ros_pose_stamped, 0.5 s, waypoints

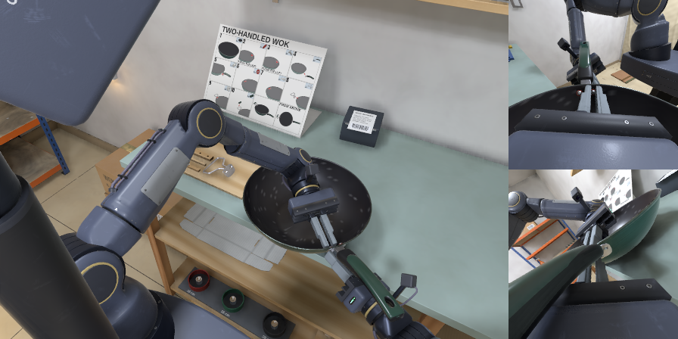R 419 -122 68, 45 89 1, 77 -39 -51, 7. L 440 -100 86, -65 -72 -22, -72 68 -10, 8. Base. Camera -63 -209 746, 63 39 -67, 52 -85 0
right_pose: {position: {x: 0.4194, y: -0.1218, z: 0.0678}, orientation: {x: -0.675, y: -0.196, z: -0.487, w: 0.518}}
right_gripper: {position: 0.0071}
left_pose: {position: {x: 0.4402, y: -0.0997, z: 0.0860}, orientation: {x: 0.280, y: -0.729, z: 0.283, w: 0.556}}
left_gripper: {position: 0.0081}
base: {forward: 0.0000, left: 0.0000, turn_left: 0.000}

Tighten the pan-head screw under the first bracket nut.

right_pose: {position: {x: 0.4215, y: -0.1180, z: 0.0698}, orientation: {x: -0.673, y: -0.243, z: -0.544, w: 0.439}}
right_gripper: {position: 0.0045}
left_pose: {position: {x: 0.4351, y: -0.1028, z: 0.0840}, orientation: {x: 0.157, y: -0.767, z: 0.347, w: 0.516}}
left_gripper: {position: 0.0057}
